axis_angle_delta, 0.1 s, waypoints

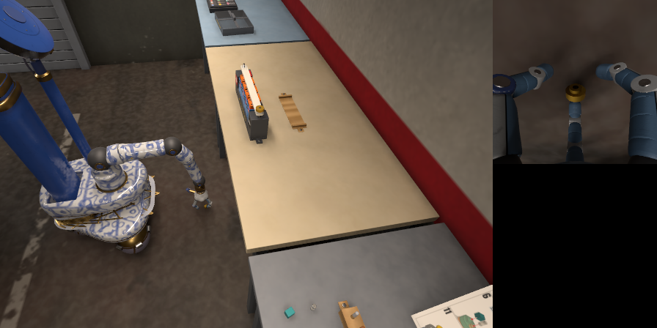R 503 31 30, 0 -1 -100, 86 51 0, 59, tips 0 -38 147, 32 19 146, -32 19 147. Base. Camera 546 -1023 1607, 15 64 -75, 98 -19 3

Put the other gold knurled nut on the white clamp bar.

position: -0.7 0.3 0.1; rotation: 0.09 -0.23 0.97 0.2; gripper: 6.0; thumb: 0.0 0.0 0.0; index: 0.1 0.0 0.0; middle: 0.0 0.0 0.0
base: 0.0 0.0 0.0
